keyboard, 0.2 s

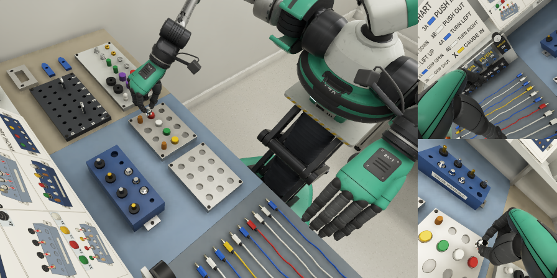R -92 632 558, 1 100 1, -74 1 -67, 1, tips 15 35 125, 16 57 126, 7 44 68, -10 41 60, -21 40 54. L 269 431 209, 0 100 0, 74 0 67, 96, tips 15 12 123, 21 -106 124, 4 -106 125, -13 -107 122, -28 -104 102. Base. Camera 727, 11 80 59, 99 -13 0

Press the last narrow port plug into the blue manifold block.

R> a23 r1 s42 x1
